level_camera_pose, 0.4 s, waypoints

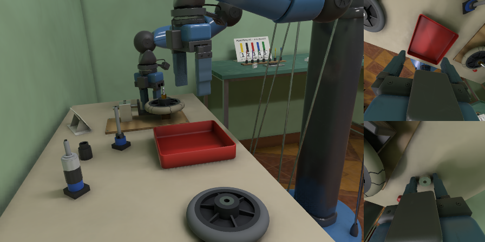R -125 286 933, 0 100 0, -87 0 50, 43. L 14 131 572, 0 100 0, -42 0 91, 94. Base. Camera 298, -2 35 94, 100 6 0
R469571483500600500413500550043 L503533393500600500458500591094 B500500500

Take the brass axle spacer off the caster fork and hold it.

R469568483500600500413500549046
